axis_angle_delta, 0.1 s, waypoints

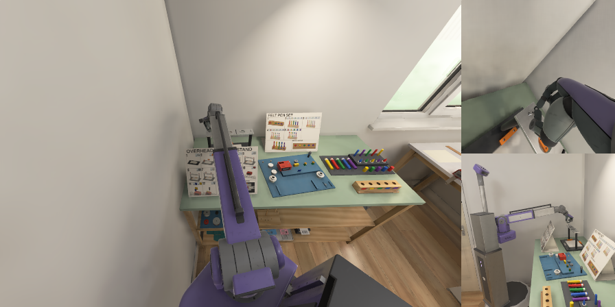R 702 -448 1052, 0 0 -100, 94 -33 0, 0, tips 18 38 104, 20 56 104, 7 33 70, -7 29 65, -16 31 56. Base. Head -49 44. Camera 11 108 1667, 48 -54 -69, -75 -66 0

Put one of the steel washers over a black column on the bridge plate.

position: 0.0 0.0 -0.1; rotation: -0.01 0.99 0.14 0.3; thumb: 0.0 0.3 -0.2; index: 0.0 -0.4 -0.2; middle: 0.0 0.0 0.1; ring: 0.0 0.0 -0.1; little: 0.0 0.0 0.1
base: 0.0 0.1 0.0
